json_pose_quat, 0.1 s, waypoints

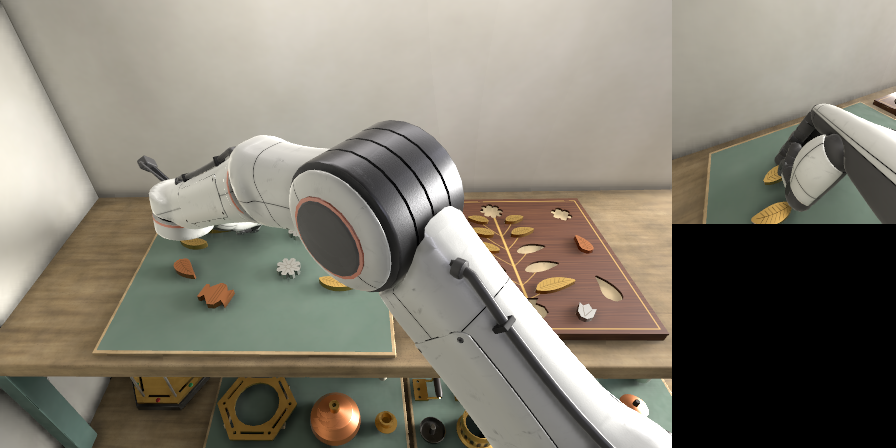R 593 638 29, 29 50 -81, 87 -50 1, 0, tips 30 63 114, 25 69 177, 9 62 106, -14 57 94, -32 55 85. Base. Camera -35 213 605, 74 19 -65, 22 -97 -4
{"arm": {"position": [0.593, 0.638, 0.029], "rotation": [0.150, -0.823, -0.479, -0.265], "gripper": 0.000, "thumb": [0.030, 0.063, 0.114], "index": [0.025, 0.069, 0.177], "middle": [0.009, 0.062, 0.106], "ring": [-0.014, 0.057, 0.094], "little": [-0.032, 0.055, 0.085]}, "base": [0.000, 0.000, 0.000]}

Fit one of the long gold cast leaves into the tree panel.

{"arm": {"position": [0.592, 0.638, 0.030], "rotation": [0.152, -0.822, -0.484, -0.258], "index": [0.024, 0.068, 0.177]}}
